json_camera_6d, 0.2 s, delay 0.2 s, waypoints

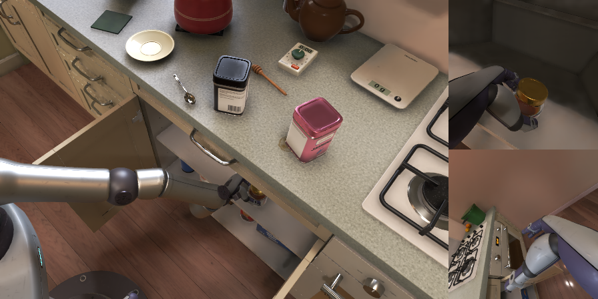R -100 254 410, 76 -18 62, 39 90 -22, 106, tips 16 -12 136, 28 115 137, 6 116 138, -18 116 134. L 117 152 1187, 75 40 53, -5 83 -55, 68, tips 18 -8 137, 26 -93 138, 6 -92 138, -15 -87 134. Camera 1571, 2 -56 -83
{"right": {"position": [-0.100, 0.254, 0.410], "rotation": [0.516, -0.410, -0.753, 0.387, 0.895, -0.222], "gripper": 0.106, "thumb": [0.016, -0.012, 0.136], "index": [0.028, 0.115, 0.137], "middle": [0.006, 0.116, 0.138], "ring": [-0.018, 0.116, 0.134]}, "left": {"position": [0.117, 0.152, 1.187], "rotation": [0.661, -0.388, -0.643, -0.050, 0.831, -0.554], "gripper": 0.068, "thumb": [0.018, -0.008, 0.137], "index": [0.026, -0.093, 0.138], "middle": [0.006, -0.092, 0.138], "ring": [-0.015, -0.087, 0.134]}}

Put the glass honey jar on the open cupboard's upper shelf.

{"right": {"position": [-0.099, 0.253, 0.410], "rotation": [0.514, -0.408, -0.755, 0.387, 0.895, -0.220], "gripper": 0.106, "thumb": [0.016, -0.012, 0.136], "index": [0.028, 0.115, 0.137], "middle": [0.006, 0.116, 0.138], "ring": [-0.018, 0.116, 0.134]}, "left": {"position": [0.115, 0.154, 1.189], "rotation": [0.663, -0.393, -0.637, -0.049, 0.826, -0.562], "gripper": 0.076, "thumb": [0.017, -0.004, 0.137], "index": [0.027, -0.098, 0.138], "middle": [0.005, -0.098, 0.138], "ring": [-0.016, -0.093, 0.134]}}
